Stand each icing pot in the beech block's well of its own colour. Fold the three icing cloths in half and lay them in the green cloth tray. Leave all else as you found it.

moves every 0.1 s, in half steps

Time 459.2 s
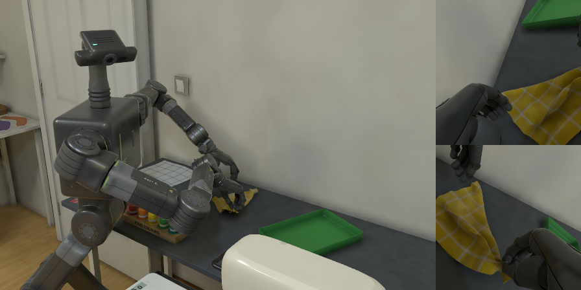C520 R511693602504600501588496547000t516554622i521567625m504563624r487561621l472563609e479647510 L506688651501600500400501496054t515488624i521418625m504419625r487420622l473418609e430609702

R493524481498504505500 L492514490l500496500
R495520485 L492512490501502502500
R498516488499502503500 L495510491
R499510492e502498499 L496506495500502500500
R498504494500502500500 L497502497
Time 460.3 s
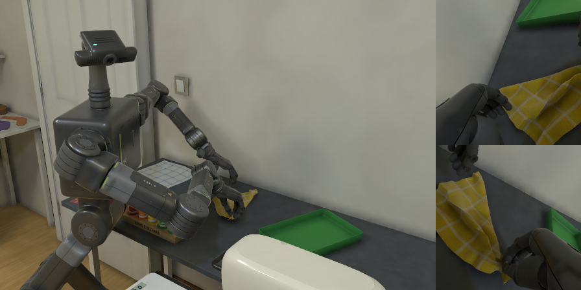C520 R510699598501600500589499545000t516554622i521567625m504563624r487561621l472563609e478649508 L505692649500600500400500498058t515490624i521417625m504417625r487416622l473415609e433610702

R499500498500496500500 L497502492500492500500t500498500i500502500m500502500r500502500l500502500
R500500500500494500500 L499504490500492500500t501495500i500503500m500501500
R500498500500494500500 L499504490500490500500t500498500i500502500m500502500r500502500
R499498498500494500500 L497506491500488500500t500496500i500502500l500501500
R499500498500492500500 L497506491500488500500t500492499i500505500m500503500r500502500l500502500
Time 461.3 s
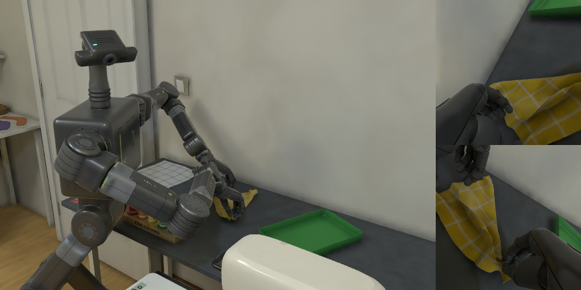C520 R510699599500600500583500555000t516554622i521567625m504563624r487561621l472563609e478648506 L503696645500600500403500478046t515483624i521423625m504422625r487421622l473419609e444611700

R498498501500492500500 L496506489500488500500t500499500i500501500m500502500r500502500
R500500500500492500500 L497510491500490500500t500496500i500502500m500501500l500502500
R500498500500494500500 L499514490500492500500t500499500i500501500m500501500l500501500
R499498498500494500500 L499518492500494500500t500495500i500502500m500501500l500501500
R499498498500494500500 L497522492t500501500i500500501
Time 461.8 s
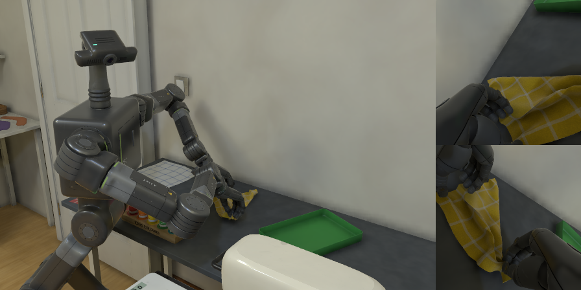C520 R510699599500600500579500561000t516554622i521567625m504563624r487561621l472563609e479647505 L503699642500600500405500469042t515481624i521425625m504424625r487423622l473421609e450613698

R499500498500494500500 L496522495
R499500498500496500500 L498518494t500503500i500499500
L499510496
R499498498502498499500 L499506496
hold
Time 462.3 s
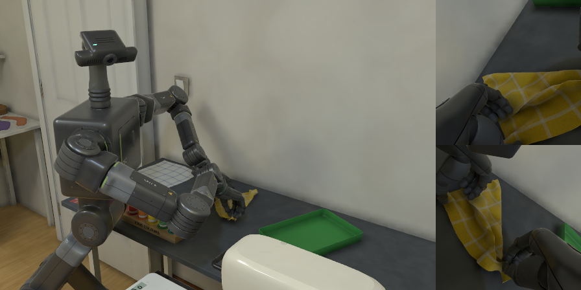C520 R510699599500600500577500563000t516554622i521567625m504563624r487561621l472563609e479647504 L503704641500600500405500469043t515482624i521424625m504424625r487423622l472421609e453615696

hold
hold
hold
L499502498
L499506498
L499506498i500501500
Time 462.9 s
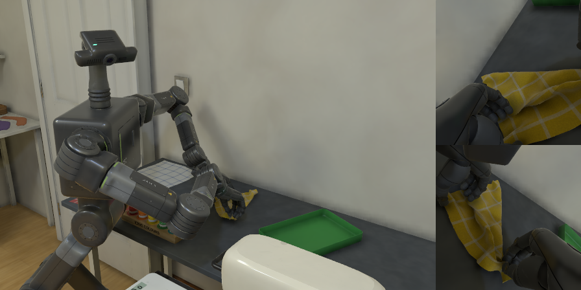C520 R510699599501600501577499564000t516554622i521567625m504563624r487561621l472563609e479647504 L503705641501600500405501469043t515482624i521425625m504424625r487423622l472421609e453615696

L497506499
R500498500
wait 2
Li501499500
L497506499i501499501
Lt500495500i500504500m500505500r500505500l500504500
hold
Li500504500m500505500r500505500
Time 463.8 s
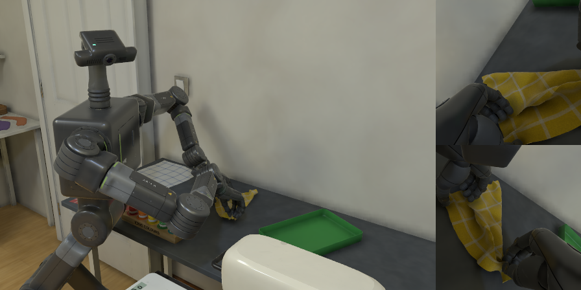C520 R510699599501600501577499564000t516554622i521567625m504563624r487561621l472563609e479647505 L503705641501600500405501469037t515479624i521426625m504428625r487427622l472424609e453615696

Lt500496500i500504500m500505500r500506500l500504500
Lt500496500m500505500l500504500
L495504498i500504500m500505500r500506500l500504500
Lt500496500m500505500r500506500l500505500
Lt500496500i501500500m500505500r500506500l500505500
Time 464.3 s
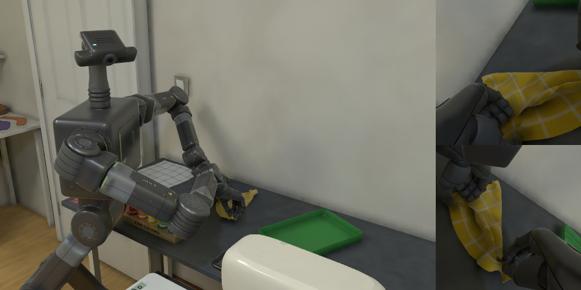C520 R510699599501600501577499564000t516554622i521567625m504563624r487561621l472563609e479647505 L503705641501600500405501469028t515474624i521427625m504435625r487435622l472430610e453615696

L496506499t500496500m500505500r500506500l500505500
Lt500496500m500505500r500506500l500506500
Lt500496500m500505500r500506500l500506500
Lt500496500i500499500m500505500r500506500l500506500
Lt500495500m500506500r500506500l500506500
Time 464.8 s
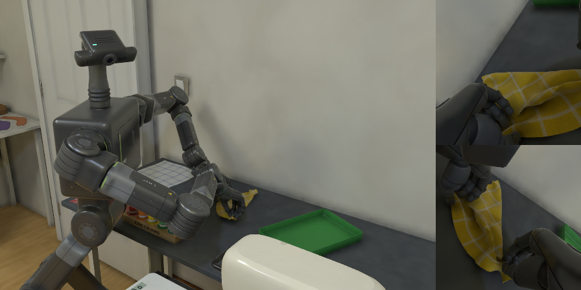C520 R510699599501600501577499564000t516554622i521567625m504563624r487561621l472563609e479647504 L503705642501600500405501469020t515468624i521427625m504441626r487444622l472439610e453615696

Lt500495500m500501500r500506500l500506500
L495506498t500495500r500506500l501506500
Lt500495500r500505499l501506500
Lt500494500l500506500
Lt500494499
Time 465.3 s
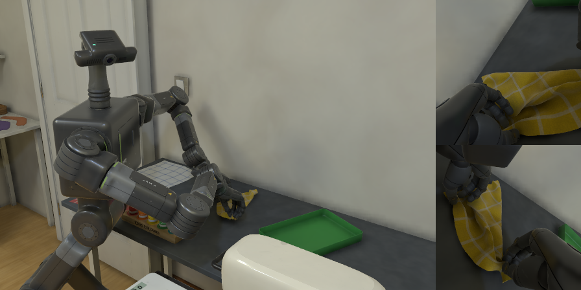C520 R510699599501600501577499564000t516554622i521567625m504563624r487561621l472563609e479647505 L503705641501600500405501469016t515464625i521426625m504440626r487453621l472448610e453615696

Lt500492499i500499500
Lt500489497i500503500m500504499r500486500l500491500
L497504499t502478491i500510499m500507497l501487500
Lt504469483i500516496m501511495
Lt504471483i499516496m501512495r500497500
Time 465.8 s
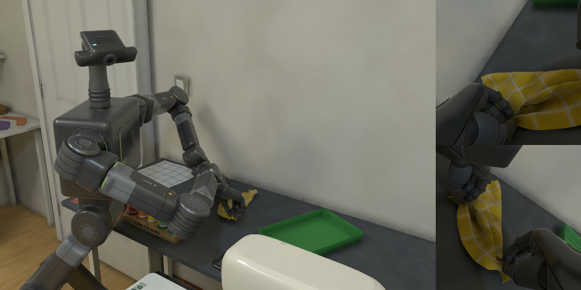C520 R510699599500600501577499564000t516554622i521567625m504563624r487561621l472563609e479647505 L503705641501600500405501469000t517449621i521432624m504441625r487440621l473439610e453615696

L497504499t503476486
hold
Lt502478487
L497506499
Li500514496
hold
hold
L497504499
hold
hold
L497506499
hold
hold
L497504499
hold
hold
L497506499
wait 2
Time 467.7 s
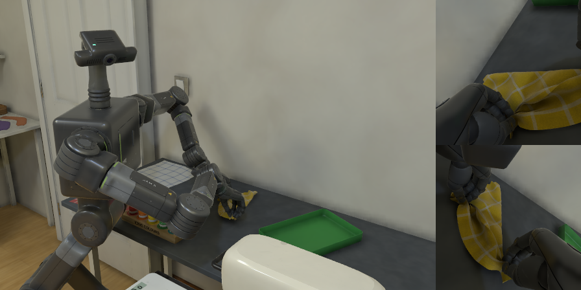C520 R510699599501600501577499564000t516554622i521567625m504563624r487561621l472563609e479647505 L503705641501600500405501469000t518447620i520431625m504441625r487440621l473437610e453615696

R502494499 L499500498
R503486501499502498500 L500490500
R503474503501504497500 L505478502500502500500l500501499
R504466505502506495500 L508466504
R507458508504510494500 L512456504501506497500
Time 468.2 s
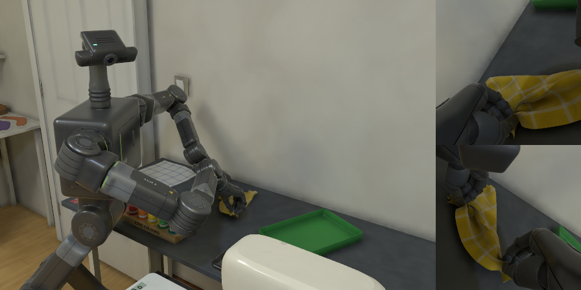C520 R511695600503600501579497561000t516554622i521567625m504563624r487561621l472563609e479646505 L504701642500600500405500470000t519445620i520431624m504443625r487440621l473438609e451614697

R510452509506512494500e508482512 L515448505501508497500
R512446511506512492500 L520444508501508496500
R512446511506512492500 L523444511502510493500
R512448511506512492500 L525446510502512493500
R513446508504514492500 L525444512502512495500
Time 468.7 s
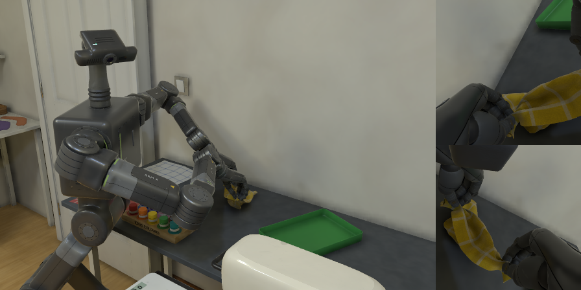C520 R515681604510599506585489552000t516554622i521567625m504563624r487561621l472563609e481641508 L510687645505600501402505479000t519445619i520431625m504444625r487440621l473438609e442610700

R513446506504516492500e517464517 L527444510502512493500
R514448504504516492500e520452514 L528446507500512494500
R513452500504516492500e514462514 L529448505500514494500
R512452498504518492500e510472516 L532448501501516491500
R511454496502518493500e510466518 L535450498501516491500
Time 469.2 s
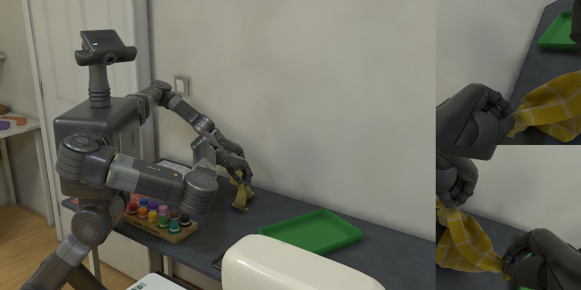C520 R519668605518598507591481538000t516554622i521567625m504563624r487561621l472563609e485632512 L518673647511599501401511492000t519444619i520431625m504445625r487440621l473438609e436609702

R511454496502518493500e512456517 L537452496500516494500
R511454496504518492500e510460518 L539452495500516494500
R511456494502518493500 L539452495499516492500
R511460494502518493500 L538454493499516492500
R511464494502518493500e505468520 L537454491499516492500
